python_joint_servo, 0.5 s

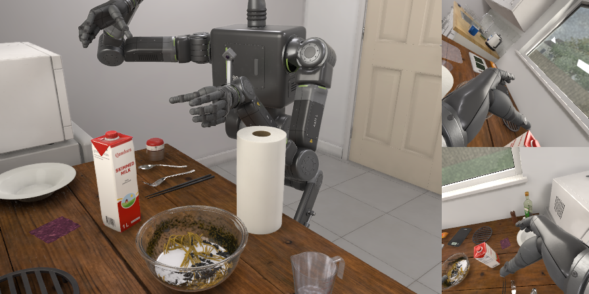R joints 89 53 -39 123 -115 99 -70, 463 -196 429, 43 60 -68, 80 -60 -3, 96, tips 15 -12 123, 21 106 124, 4 106 125, -13 107 122, -28 104 102. L joints 25 6 -22 127 -33 -64 113, 544 147 312, 90 -43 -2, -43 -90 -12, 96, tips 15 12 123, 21 -106 124, 4 -106 125, -13 -107 122, -28 -104 102. Torso joints 286. Camera 1149 698 527, -75 -56 -36, -60 80 -1
right.servo_j([1.547, 0.919, -0.687, 2.150, -2.000, 1.730, -1.217])
right.gripper.move(0.096)
right.move_thumb(0.015, -0.012, 0.123)
right.move_index(0.021, 0.106, 0.124)
right.move_middle(0.004, 0.106, 0.125)
right.move_ring(-0.013, 0.107, 0.122)
right.move_little(-0.028, 0.104, 0.102)
left.servo_j([0.435, 0.105, -0.378, 2.219, -0.579, -1.125, 1.975])
left.gripper.move(0.096)
left.move_thumb(0.015, 0.012, 0.123)
left.move_index(0.021, -0.106, 0.124)
left.move_middle(0.004, -0.106, 0.125)
left.move_ring(-0.013, -0.107, 0.122)
left.move_little(-0.028, -0.104, 0.102)
torso.move(0.286)

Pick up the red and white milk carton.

right.servo_j([1.857, 0.794, -1.051, 2.094, -2.008, 2.001, -1.160])
left.servo_j([0.580, -0.024, -0.797, 1.866, -0.976, -1.571, 2.360])
